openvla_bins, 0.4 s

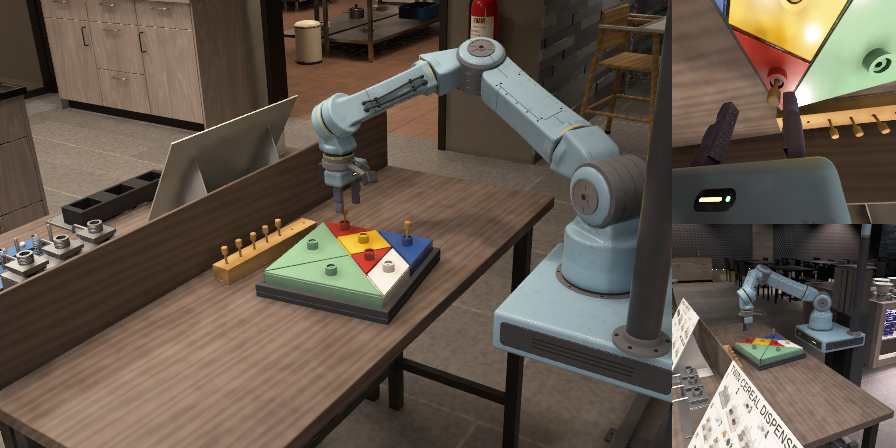R 11 -37 1602, 5 92 40, -58 35 -74, 50. Base. Camera 1530, -4 -91 -41

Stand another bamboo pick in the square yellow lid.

81 124 129 130 128 128 178 128 128 128
